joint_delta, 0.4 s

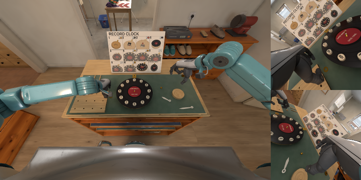R joints 49 57 -40 119 62 -73 18, 472 -234 176, 0 0 -100, 86 51 1, 47, tips 15 5 124, 15 89 124, 6 43 74. L joints 64 50 -84 123 28 -75 76, 443 171 71, 0 0 -100, -100 7 0, 22, tips 17 -22 107, 16 -74 108, 6 -44 75. Torso joints 366. Base. Head 0 55. Camera 121 0 552, 57 0 -82, 0 -100 0

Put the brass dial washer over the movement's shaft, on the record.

R500500500500500500500499t500500500i500500500m500500500 L489497496492486508503496t500499500i500507500m500500500 E499500
